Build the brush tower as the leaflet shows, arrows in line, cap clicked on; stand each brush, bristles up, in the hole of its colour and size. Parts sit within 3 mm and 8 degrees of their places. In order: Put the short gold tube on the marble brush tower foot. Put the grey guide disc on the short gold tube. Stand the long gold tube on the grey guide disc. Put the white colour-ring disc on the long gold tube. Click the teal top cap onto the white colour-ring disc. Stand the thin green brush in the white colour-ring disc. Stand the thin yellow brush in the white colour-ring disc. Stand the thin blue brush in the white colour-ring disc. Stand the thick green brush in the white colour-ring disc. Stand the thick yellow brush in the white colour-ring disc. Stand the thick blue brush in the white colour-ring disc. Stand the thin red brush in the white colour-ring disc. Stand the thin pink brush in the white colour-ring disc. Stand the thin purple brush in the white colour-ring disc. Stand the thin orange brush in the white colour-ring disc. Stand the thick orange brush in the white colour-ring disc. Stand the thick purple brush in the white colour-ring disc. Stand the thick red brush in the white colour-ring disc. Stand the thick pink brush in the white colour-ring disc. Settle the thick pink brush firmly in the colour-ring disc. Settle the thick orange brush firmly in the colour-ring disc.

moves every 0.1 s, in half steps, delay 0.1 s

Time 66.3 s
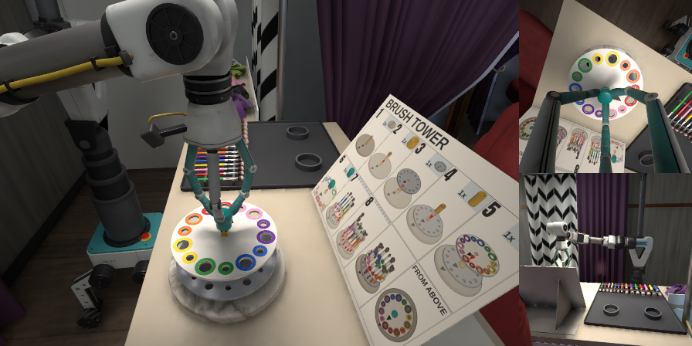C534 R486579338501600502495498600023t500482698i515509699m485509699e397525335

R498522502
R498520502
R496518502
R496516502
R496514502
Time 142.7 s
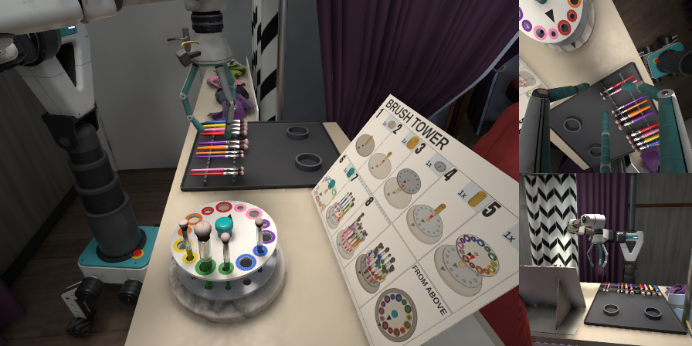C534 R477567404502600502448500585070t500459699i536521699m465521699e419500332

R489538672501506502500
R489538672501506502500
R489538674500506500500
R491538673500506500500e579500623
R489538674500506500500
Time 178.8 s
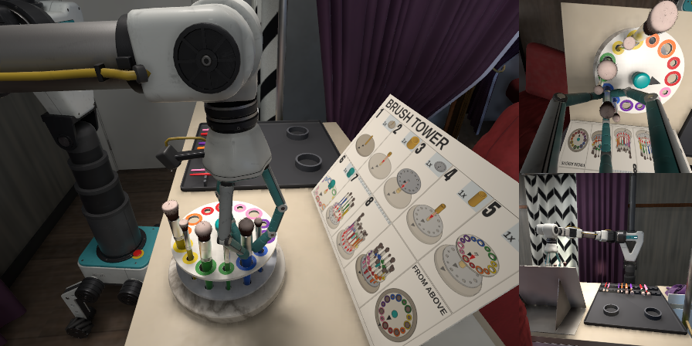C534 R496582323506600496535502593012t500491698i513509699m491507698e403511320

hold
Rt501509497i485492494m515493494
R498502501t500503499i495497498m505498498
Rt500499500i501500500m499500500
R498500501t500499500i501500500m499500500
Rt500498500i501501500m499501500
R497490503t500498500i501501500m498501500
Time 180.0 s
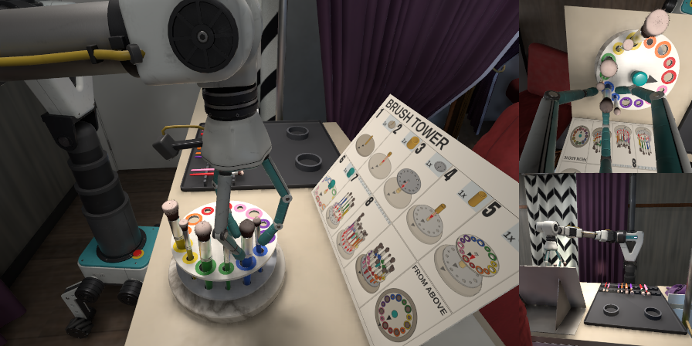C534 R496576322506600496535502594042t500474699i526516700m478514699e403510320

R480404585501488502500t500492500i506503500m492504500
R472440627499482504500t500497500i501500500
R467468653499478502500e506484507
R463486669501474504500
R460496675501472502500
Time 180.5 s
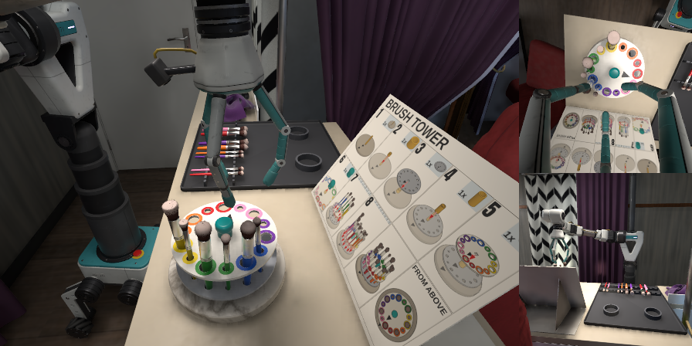C534 R493559338505600496528502596070t500459700i536521700m465520699e404504321

R459510676503470503500
R461526676503466503500
R463550669504460505500
R465570662502454506500e547514526
R465586655502450506500e552518531
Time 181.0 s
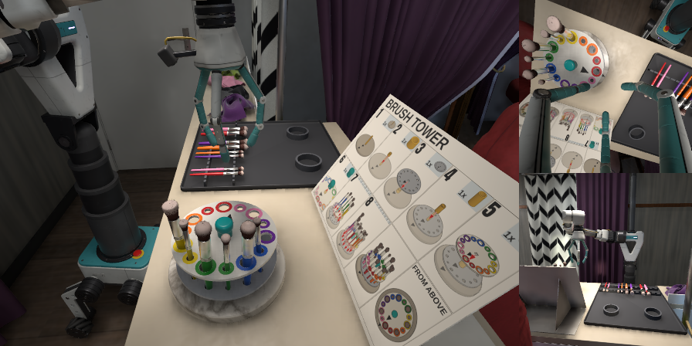C534 R486562371504600497508502600069t500459700i536521700m465521699e410503325

R464592652501448504500e556520536
R465598649503448503500
R466598645503450503500
R472602622503456503500
R477602594503464503500
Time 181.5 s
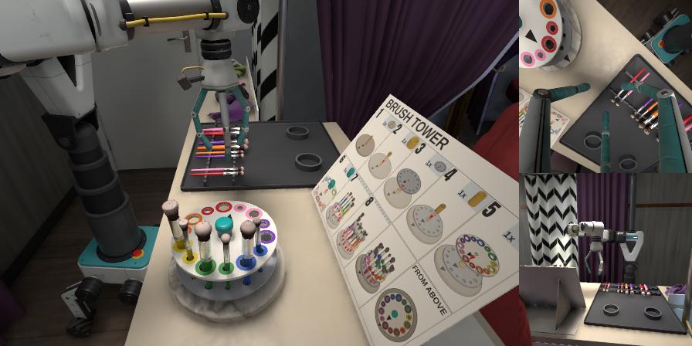C534 R480580400502600499474502597069t500459700i536521700m465521699e422507333

R485590558502476501500
R490572532502484501500
R494544514
hold
R497508503
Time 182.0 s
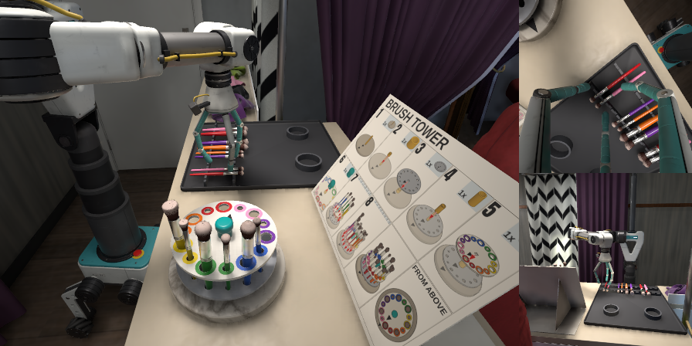C534 R477597412500600500458500591069t500459700i536521700m465521699e429514338

R499502502
hold
hold
hold
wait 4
R498498501t500512501i520512500m512493501
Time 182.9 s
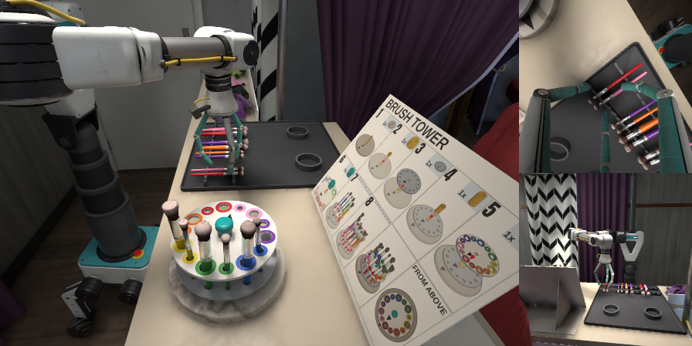C534 R477598412500600500458500591069t500459700i536521700m465521699e429515338

hold
Rt500513500i520512499m513493500
Rt500514499i514508499m513492499
Rt500514499i510506500m510494499
Rt500510499i507504500
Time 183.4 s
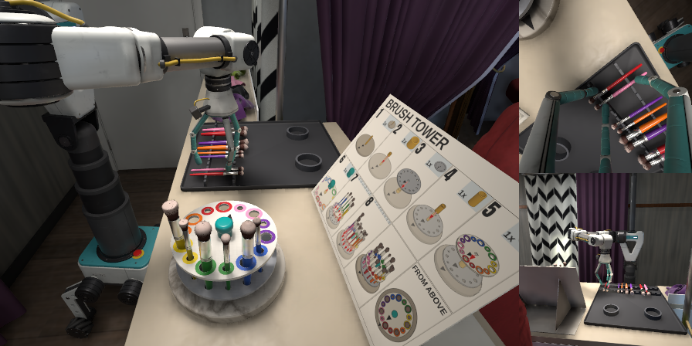C534 R477598412500600500458500591062t500480700i563537699m483510700e429515338

hold
hold
hold
R499512502
R499526502
R499536502
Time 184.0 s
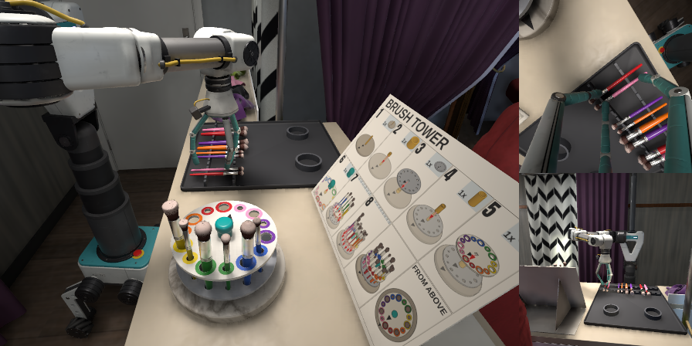C534 R477599412500600500458500591059t500486699i568539699m487508699e429515338

R499536502
R499532502
R499528502e500508500
R499520502
hold
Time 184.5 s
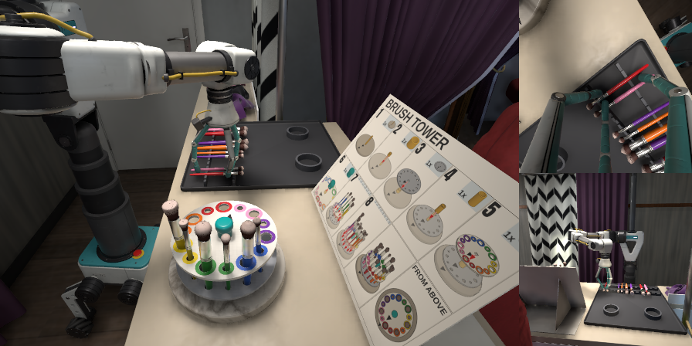C534 R478605412500600500458500591057t500486699i568539699m489505698e429518339

Rm496505502
Rm494508503
Rm492510504
Rm491512504
Rt500505500m500505503
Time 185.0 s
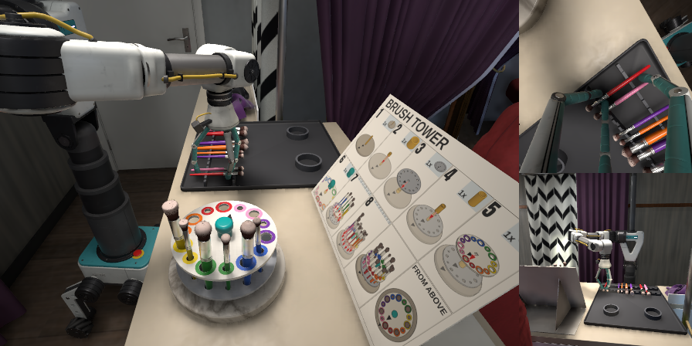C534 R478606412500600500458500591057t500486699i568539699m488506699e429518339

Rm506502502
Rm510500501
Rt500504500m511499500
Rt500505500m510498499
Rt500502500m502497498
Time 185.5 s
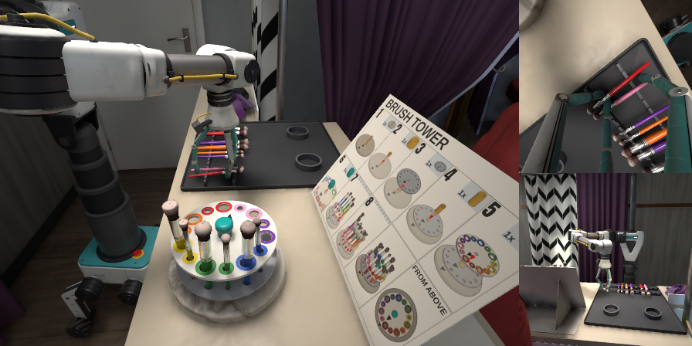C534 R478607412500600500458500591048t500492699i568539699m499505701e430518339

Rt500499500m495498499
Rm493499499
Rt500499500m494500500
hold
hold
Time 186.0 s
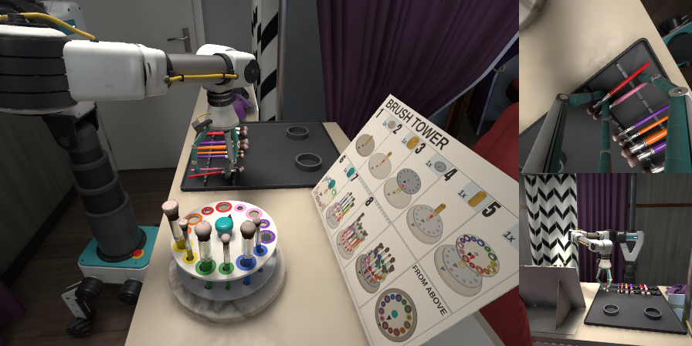C534 R477607412500600500458500591050t500492700i568539699m494504699e430518339

hold
R496478501499500504500i497498500
R492460502499500511500i493495500
R484440501498500513500i489494500
R473432501498500513500i489494500
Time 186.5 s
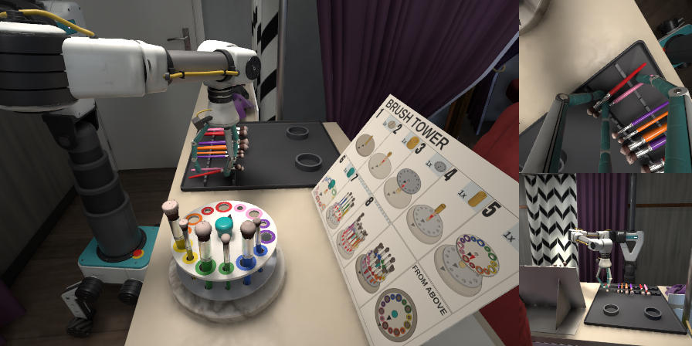C534 R477604412497600500458499591046t500492700i562536699m493504699e430517339

R460430499499500513500i489494500
R449432498499500513500i489494500
R441440498499500513500i489494500
R437448499499500513500i489494500
R441458498499500511500i490494500
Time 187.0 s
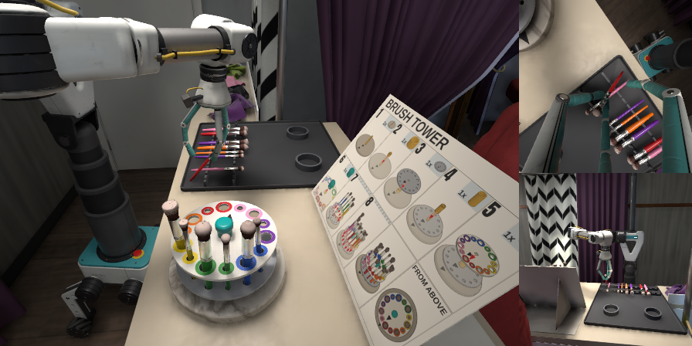C534 R468591411489599499458496591032t500492700i544526699m493504699e428513338

R448468500498500509500i490494500
R463480500i490494500
Ri490494500
Ri490494500
Ri490494500
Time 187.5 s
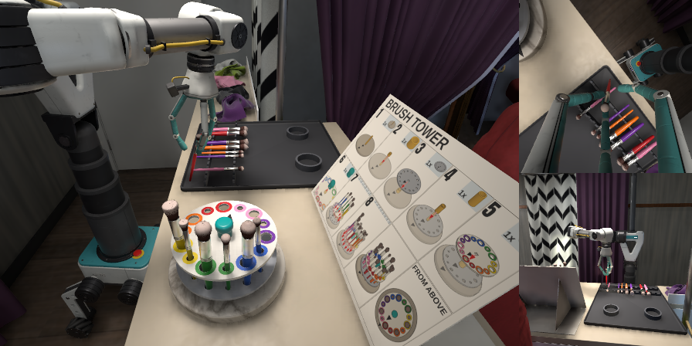C534 R460587411485599499458495591020t500492700i528516699m493504699e426511336

Ri490494500
Ri490494500
Ri490494500
Rt500501500i499500500m501500500
Rt500507497i494497497m508495496
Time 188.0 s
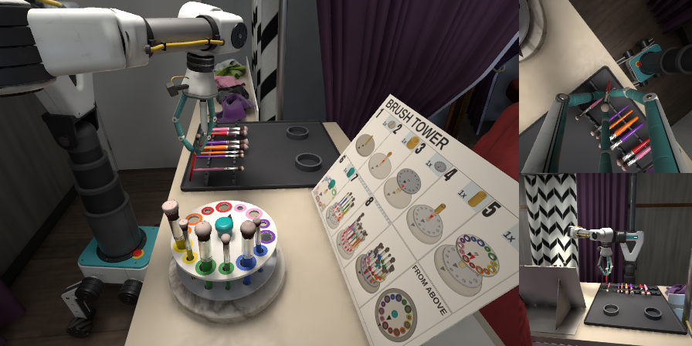C534 R460586411485599499458495591008t500492700i512507700m493504699e426511336

Rt500512495i488493494m515491493
Rt500513495i487492494m516491493
R499496502t500513496i485491494m516492494
R505482503t500514495i483490493m517491493
R511466503i484490493
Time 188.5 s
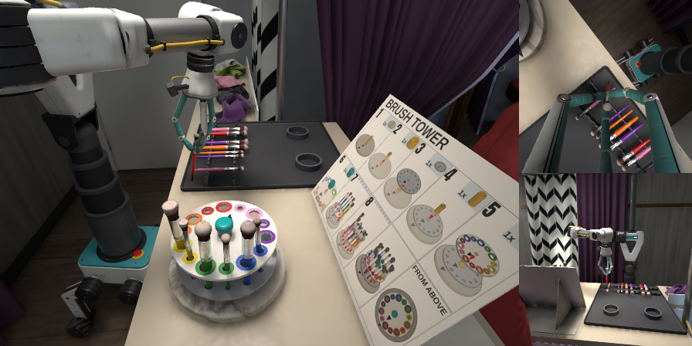C534 R460586411485599499458495591003t500496698i512508698m496503698e426511336

R528446504t500511496i488492495m515491493
R543436504t500510496i490493496m512492494e513472517
R558440506t500508497i491494497m511493495e522474525
R568452506i492495497m510494496e523474529
R562466505t500507497i493495497m509494496e524488526
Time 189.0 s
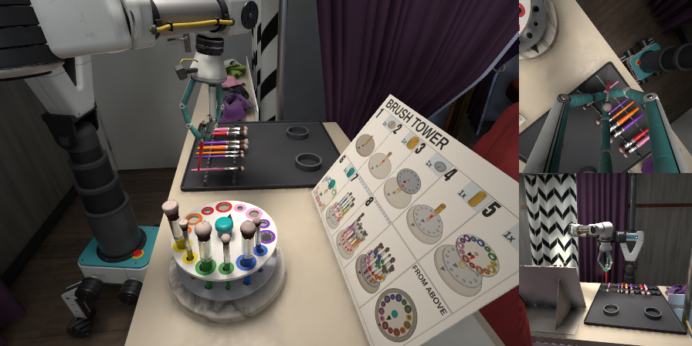C534 R467577411485599499458494591003t500495698i512508698m496503699e428507339

R549478505t500507498e519494522
R530486504t500506498i493495498m508494497e510498514
R516492504t500507498e505498503
Rt500507498i493496498
Rt500506498i494497498m507495497
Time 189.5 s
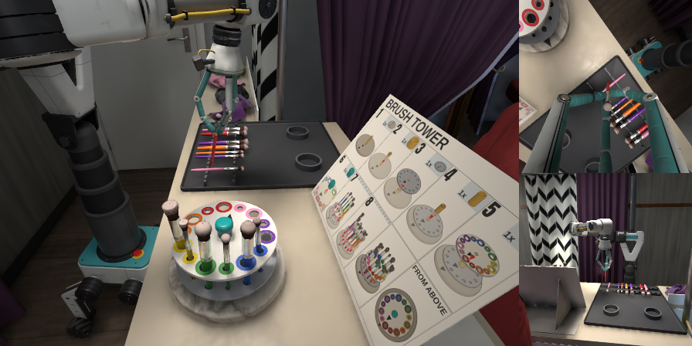C534 R475574412484599499458494591004t500495699i513508699m496503699e432505343

Rt500504499i496498499m505496498
Rt500503499i498498499m504497498
R498496499
R496484487499504498500t500504498i496497498m505496498
R496468470501508496500t500505498i495497498m506496497
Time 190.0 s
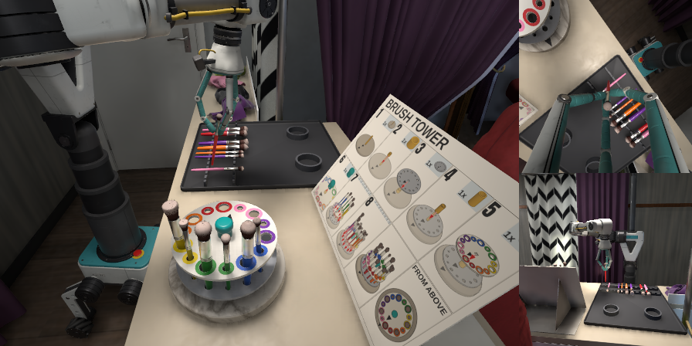C534 R476573412485599499458495591005t500495699i514508699m496503699e432505343

R494444443500512492500
R492424421499516490500
R493408402499520488500m506496498
R492396392500522485500
R492392386499524484500
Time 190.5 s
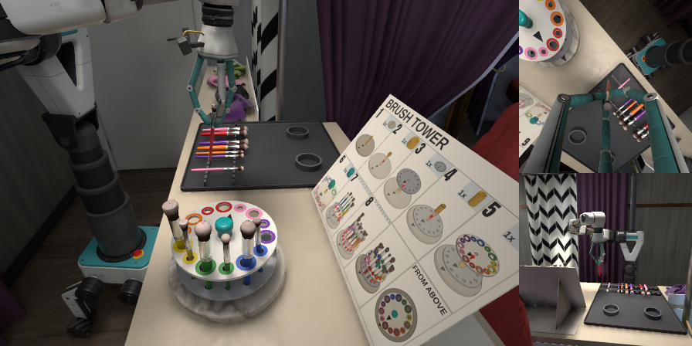C534 R476562399490600500466497594004t500495699i513508699m496503699e424501336

R489390382499524484500
R491394380498524484500
R490404378498524484500e421484456
R493426381498524486500e426492461
R494448390496520487500
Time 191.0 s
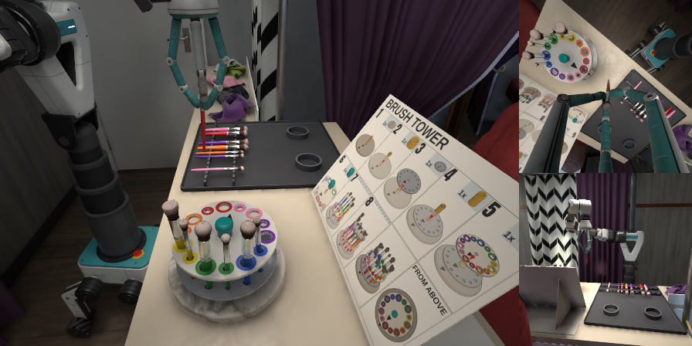C534 R475542375502600501482499598004t500495699i513508699m496503699e408498325

R495470410497516490500
R495484433498512492500
R497490459
hold
R498496494498502499500
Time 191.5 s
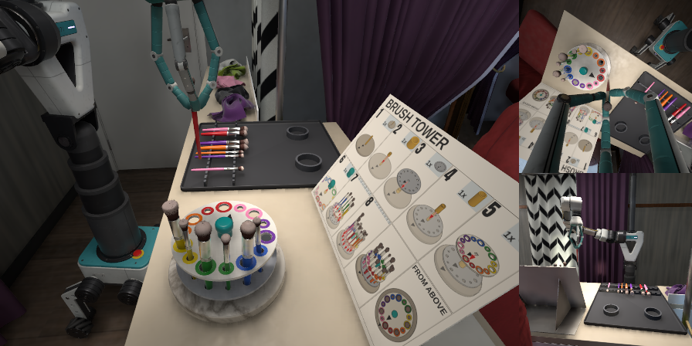C534 R475537360507600500491501600004t500495699i513508699m496503699e398498320

hold
hold
hold
R500516494
R501536483502500499500
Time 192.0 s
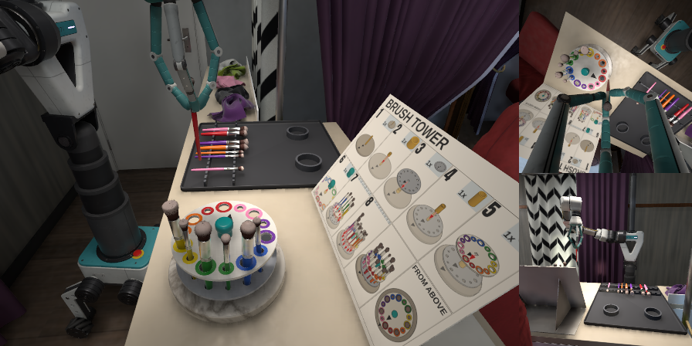C534 R475537359508600499492502600004t500495699i513508699m496503699e398498320

R502568472
R503592468503500497500
R503606474
R502610485
R500600494
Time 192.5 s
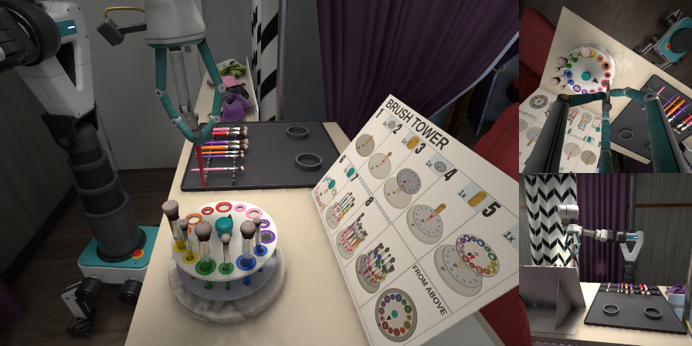C534 R476552354509600500492500600004t500495699i513508699m496503699e394504317

R500588500e483526490
R499578502
R499572502
R497566503
R497560503
